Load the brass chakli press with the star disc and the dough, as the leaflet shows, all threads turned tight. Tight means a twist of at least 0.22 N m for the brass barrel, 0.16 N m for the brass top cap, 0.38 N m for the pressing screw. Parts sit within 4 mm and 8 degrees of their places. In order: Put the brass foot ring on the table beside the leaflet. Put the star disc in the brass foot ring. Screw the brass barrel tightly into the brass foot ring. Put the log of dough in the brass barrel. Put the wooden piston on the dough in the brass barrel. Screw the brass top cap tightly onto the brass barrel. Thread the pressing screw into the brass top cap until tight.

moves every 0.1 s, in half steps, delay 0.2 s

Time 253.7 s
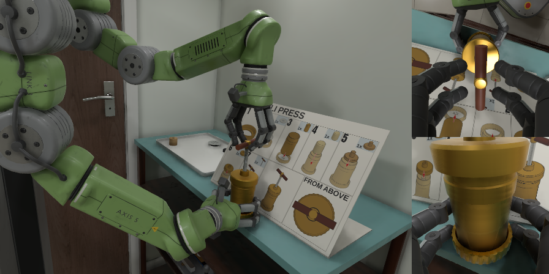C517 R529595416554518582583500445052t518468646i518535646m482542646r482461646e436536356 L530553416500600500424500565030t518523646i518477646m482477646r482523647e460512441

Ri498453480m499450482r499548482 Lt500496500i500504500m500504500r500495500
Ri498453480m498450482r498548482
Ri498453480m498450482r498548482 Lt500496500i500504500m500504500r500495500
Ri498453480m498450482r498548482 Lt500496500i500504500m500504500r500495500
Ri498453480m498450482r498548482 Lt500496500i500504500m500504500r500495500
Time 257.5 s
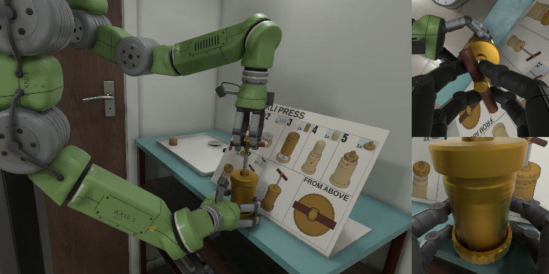C517 R529595416556518581582500443052t519467647i518535646m482542646r482460646e434536355 L529555416499600500536501593005t520504642i518483648m482497642r482517648e458507441

Rt500534486i500453480m500450483r500548482 Lt499482488i500541470m500528479r500460471
hold
Lt500488492i500530482m500520487r500470482
Lt500497498i500510496m500506497r500490496
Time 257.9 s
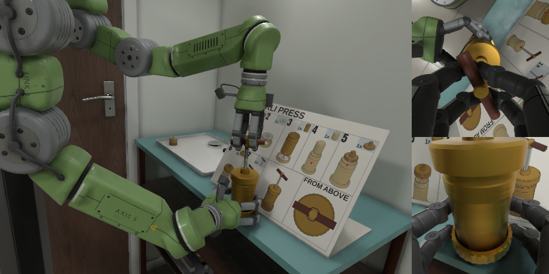C517 R530594416556517581583499444052t519467646i518535646m482542646r482460646e435536356 L529556416499600500537500593000t519500641i518490645m482501640r482510645e458508442

Lt500501500i500501500m500499500r500499500
L499482499t500501500i500500499m500499500r500500499
Lt500502500i500501499m500498500r500500499
L497486500i500502498m500500499r500499498
Lt499507501i500501498m500493500r500500498
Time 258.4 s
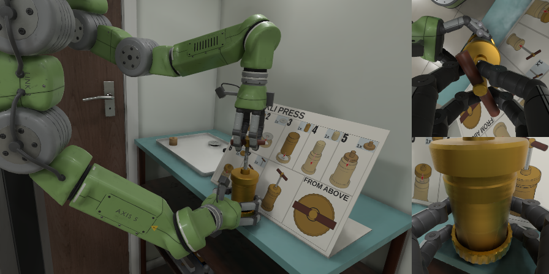C517 R529594416555517582583500444052t519468646i518535646m482542646r482460646e435536356 L530555416500600500537500593004t519503642i518483648m482497643r482516648e458507441

Lt499518503i500495497m500483502r500506498
Lt500526503i500490496m500472502r500511496
Lt500519502i500491496m500479502r500510496
Lt500509501i500492498m500489501r500508498
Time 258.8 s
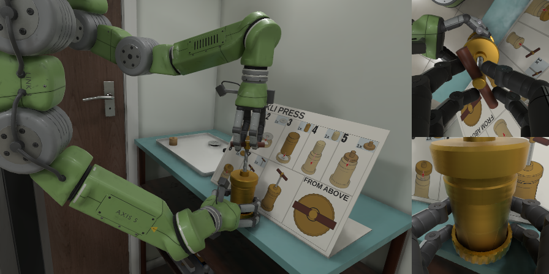C517 R529595416555518582583500444052t519468646i518535646m482542646r482460646e435536356 L530553416501600500538500593025t518516645i518475647m482485644r482526648e458506441

Lt500502501i500498501m500497501r500502501
L497500500r500499502
L497490500
L496478502i500501501r500498501
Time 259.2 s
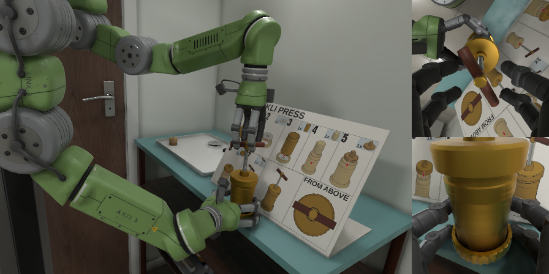C517 R529595416554518582583500445052t519468646i518535646m482542646r482460646e436536356 L530553416500600500538500592047t518530646i518467645m482469646r482533645e458506441

L492464506
L484458515
L463466534
L441480552
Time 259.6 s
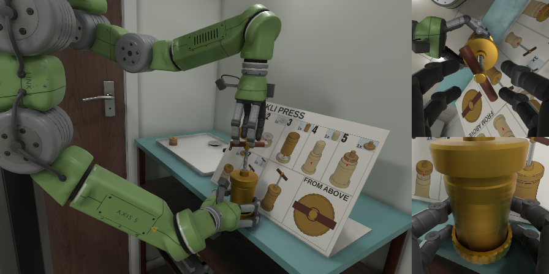C517 R529595416554518582583500445052t519468646i518535646m482542646r482460646e436536356 L529548417500600500538500592046t518531647i518469647m482469646r482531647e457504442

L429490562
L428494566
L433496561
L444498552
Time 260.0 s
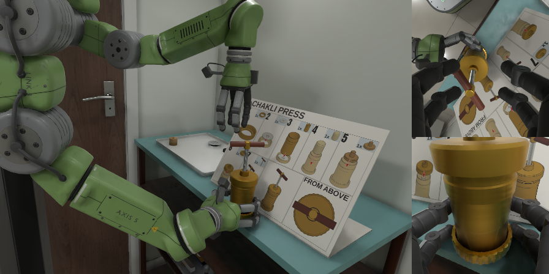C517 R529595416554518582583500445052t519468646i518535646m482542646r482460646e436536356 L517544428501600499538500592046t518531647i518469647m482469646r482531647e443504448

L458500537
L471500525
L486498512
L494500503
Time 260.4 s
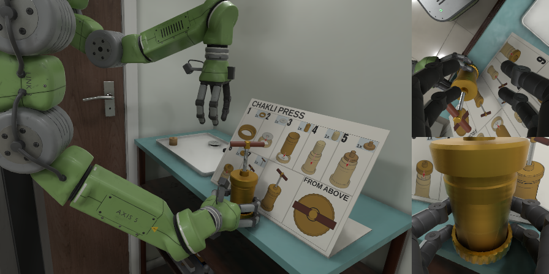C517 R529595416554518582583500445052t519468646i518535646m482542646r482460646e436536356 L507544437501600499538500592046t518531647i518469647m482469646r482531647e434504452

hold
hold
Rt499524492i500465488m500463491r500536490
Rt500507498i500489498m500489499r500511499
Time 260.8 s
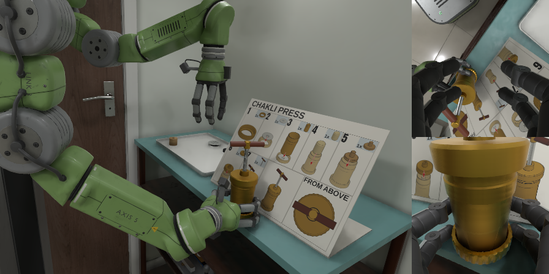C517 R529595416554518582583500445053t519467646i518536646m482543646r482460646e436536356 L506544438500600500538500592046t518531647i518469647m482469646r482531647e433504452

Rt500499500i500501500m500500501r500500501
Rt500499500i500501500m500501500r500499500
Rt500499500i500501500m500501500r500499500
Rt500499500i500501500m500501500r500498500
Rt500492500i500506500m500505500r500495500
Rt500484500i500513500m500512500r500489500
Rt500482500i500516500m500515500r500485500
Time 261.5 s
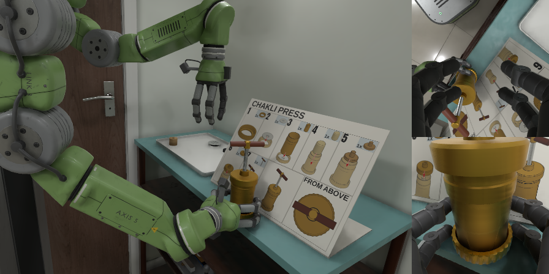C517 R529595416554517582583500445061t519463646i518539646m482546646r482456646e436536356 L506544438500600500538500592046t518531647i518469647m482469646r482531647e433504452

Rt500487500i500513500m500511500r500489500
Ri500507500m500504500r500495500
Rm500499500r500501500
Rm500496500r500501500
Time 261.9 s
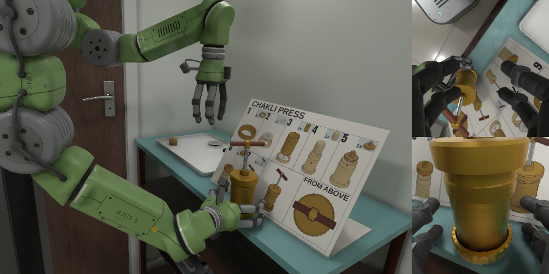C517 R529595416554517582583500445095t519445646i518555647m482560646r482443647e436536356 L506544438500600500538500592046t518531647i518469647m482469646r482531647e433504452

hold
R497498497
R491498489
R482496478 L497498500
R473496464
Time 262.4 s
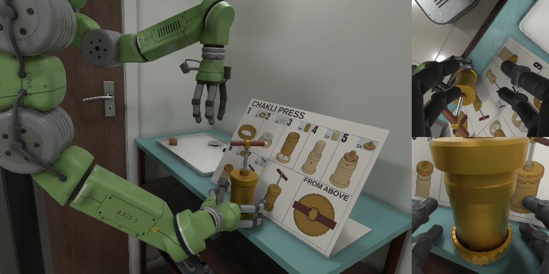C517 R529595416554517582583500445096t519444646i518556647m482556646r482444647e435536356 L506544438500600500538500592046t518531647i518469647m482469646r482531647e433504452

R467494453
R461486445
R459480441
R461474442
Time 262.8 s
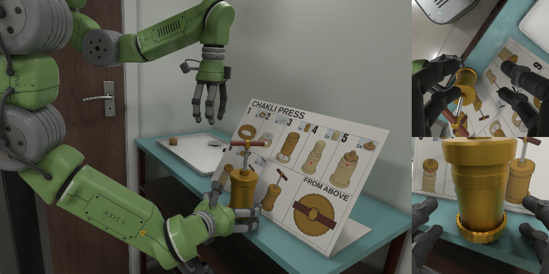C517 R523594408554518582584500445096t519444646i518556647m482556646r482444647e428535358 L506544438500600500538500592046t518531647i518469647m482469646r482531647e433503452

R464470448
R472472460
R481478474
R491486486
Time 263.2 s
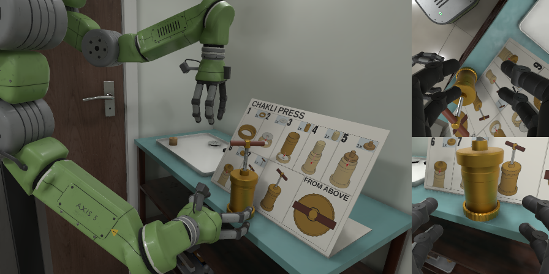C517 R515589396554518582583500445096t519444646i518556647m482556646r482444647e422533365 L506543438500600500538500592046t518531647i518469647m482469646r482531647e433503452

hold
hold
hold
R497500500
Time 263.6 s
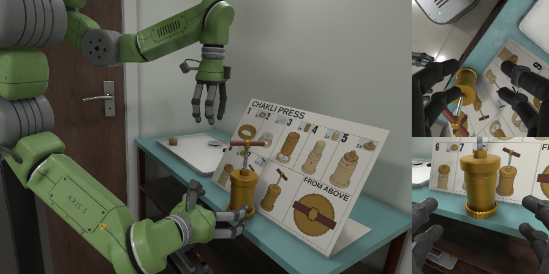C517 R514587393554517582583500445096t519444646i518556647m482556646r482444647e421533367 L506543438500600500538500592046t518531647i518469647m482469646r482531647e433503452

hold
hold
hold
hold
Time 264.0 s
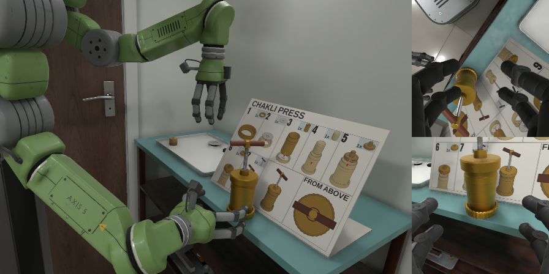C517 R514587393554517582583500445096t519444646i518556647m482556646r482444647e421532367 L506543438500600500538500592046t518531647i518469647m482469646r482531647e433503452

hold
hold
hold
hold
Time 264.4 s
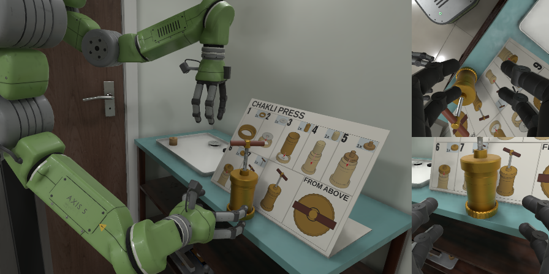C517 R514587393554517582583500445096t519444646i518556647m482556646r482444647e421532367 L506543438500600500538500592046t518531647i518469647m482469646r482531647e433503452

done
